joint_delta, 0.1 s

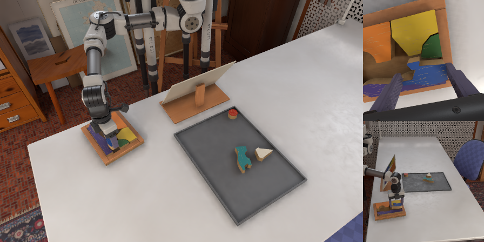R joints 101 94 -97 90 -86 83 -118, 553 -462 68, 0 0 -100, 96 29 0, 73. Torso joints 577. Base. Camera 1191 -417 852, -60 24 -77, 38 93 -1

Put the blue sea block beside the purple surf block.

R500500499501499499502490 B500500500
